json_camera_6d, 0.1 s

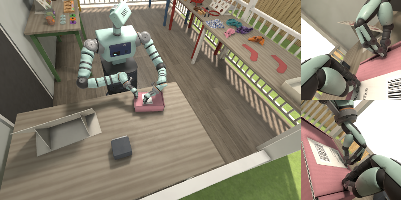R -115 -22 1212, 23 80 55, 66 28 -69, 0, tips 13 40 102, 18 43 105, 5 40 104. L -45 19 1183, -38 77 52, 63 -20 75, 0, tips 12 -40 102, 18 -39 104, 5 -41 104. Base. Camera 1839, 7 -61 -79
{"right": {"position": [-0.115, -0.022, 1.212], "rotation": [0.711, -0.525, 0.468, 0.663, 0.278, -0.695], "gripper": 0.000, "thumb": [0.013, 0.040, 0.102], "index": [0.018, 0.043, 0.105], "middle": [0.005, 0.040, 0.104]}, "left": {"position": [-0.045, 0.019, 1.183], "rotation": [-0.681, -0.611, 0.404, 0.627, -0.201, 0.753], "gripper": 0.000, "thumb": [0.012, -0.040, 0.102], "index": [0.018, -0.039, 0.104], "middle": [0.005, -0.041, 0.104]}, "base": [0.000, 0.000, 0.000]}

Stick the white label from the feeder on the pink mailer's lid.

{"right": {"position": [-0.115, -0.019, 1.216], "rotation": [0.713, -0.525, 0.465, 0.662, 0.285, -0.694], "gripper": 0.000, "thumb": [0.013, 0.043, 0.100], "index": [0.017, 0.035, 0.102], "middle": [0.003, 0.038, 0.104]}, "left": {"position": [-0.048, 0.001, 1.202], "rotation": [-0.684, -0.607, 0.405, 0.626, -0.204, 0.752], "gripper": 0.000, "thumb": [0.012, -0.040, 0.101], "index": [0.018, -0.038, 0.104], "middle": [0.003, -0.040, 0.105]}, "base": [0.000, 0.000, 0.000]}
